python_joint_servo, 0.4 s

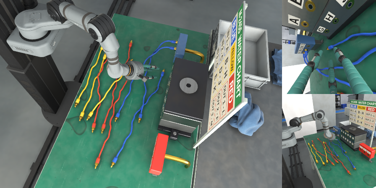R joints -27 55 68 106 -56 -62 -126, 684 72 64, 62 53 -57, 35 -84 -41, 46. Torso joints 831. Base. Camera 717 -647 1081, -6 48 -88, 97 23 6
arm.servo_j([-0.468, 0.951, 1.194, 1.843, -0.974, -1.082, -2.203])
arm.gripper.move(0.046)
torso.move(0.831)
base.move(0.000, 0.000, 0.000)

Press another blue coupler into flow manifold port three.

arm.servo_j([-0.471, 0.937, 1.203, 1.821, -0.965, -1.073, -2.192])
